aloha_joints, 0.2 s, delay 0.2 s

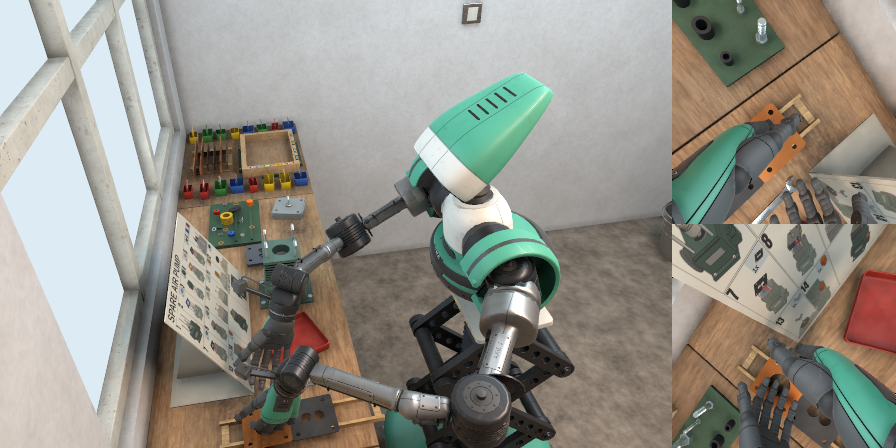R joints 72 -5 -57 72 44 -85 150, 572 194 119, 22 82 -52, 24 -56 -79, 10, tips 69 88 86, 29 109 120, 6 117 127, -19 110 121, -41 93 104. L joints 80 62 -76 98 -95 62 -56, 578 198 74, 22 -82 -53, -25 -57 78, 10, tips 69 -88 87, 29 -110 120, 5 -116 127, -19 -110 121, -41 -93 105. Torso joints 220. Base. Camera 516 1021 1057, -11 -82 -56, -99 16 -4
[1.388, 1.075, -1.325, 1.713, -1.663, 1.081, -0.985, 0.11, 0.069, -0.088, 0.087, 0.029, -0.110, 0.120, 0.005, -0.116, 0.127, -0.019, -0.110, 0.121, -0.041, -0.093, 0.105, 1.262, -0.085, -1.001, 1.251, 0.769, -1.475, 2.619, 0.11, 0.069, 0.088, 0.086, 0.029, 0.109, 0.120, 0.006, 0.117, 0.127, -0.019, 0.110, 0.121, -0.041, 0.093, 0.104, 0.220, 0.000, 0.000, 0.000]

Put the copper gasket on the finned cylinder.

[1.420, 1.120, -1.288, 1.735, -1.611, 1.142, -1.013, 0.10, 0.068, -0.087, 0.087, 0.029, -0.110, 0.120, 0.005, -0.116, 0.127, -0.018, -0.110, 0.121, -0.041, -0.093, 0.105, 1.262, -0.085, -1.002, 1.251, 0.768, -1.476, 2.620, 0.11, 0.069, 0.088, 0.087, 0.030, 0.110, 0.120, 0.005, 0.117, 0.127, -0.019, 0.110, 0.122, -0.041, 0.093, 0.104, 0.220, 0.000, 0.000, 0.000]
